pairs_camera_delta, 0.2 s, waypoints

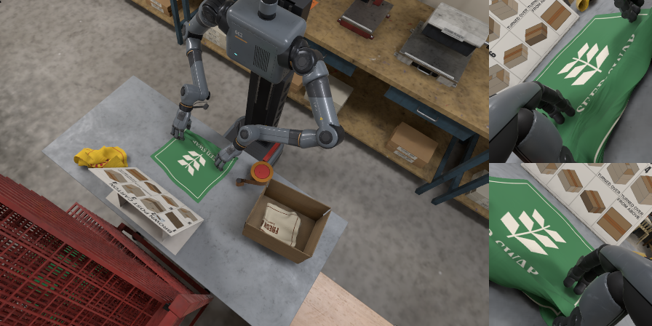R -301 -149 1450, -8 46 88, -46 77 -44, 41, tips 17 18 123, 26 75 125, 6 76 124, -15 75 121. L -91 -15 1414, -6 42 91, 85 -45 27, 70, tips 17 -4 124, 27 -90 125, 6 -90 124, -16 -90 121. Base. Camera 1299, 7 -42 -91

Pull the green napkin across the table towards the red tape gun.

R: position x=+0 y=+4 z=+3 rotation rx=-0.7 ry=+0.1 rz=+0.5 grip=-1 thumb thumb_x=+0 thumb_y=+0 thumb_z=+0 index index_x=+0 index_y=+0 index_z=+0 middle middle_x=+0 middle_y=-1 middle_z=+0 ring ring_x=+0 ring_y=+0 ring_z=+0 | L: position x=+1 y=+1 z=+3 rotation rx=+0.5 ry=+0.2 rz=-0.1 grip=-1 thumb thumb_x=+0 thumb_y=+1 thumb_z=+0 index index_x=+0 index_y=+0 index_z=+0 middle middle_x=+0 middle_y=+1 middle_z=+0 ring ring_x=+0 ring_y=+0 ring_z=+0 | base forward=+0 left=+0 turn_left=+0.0
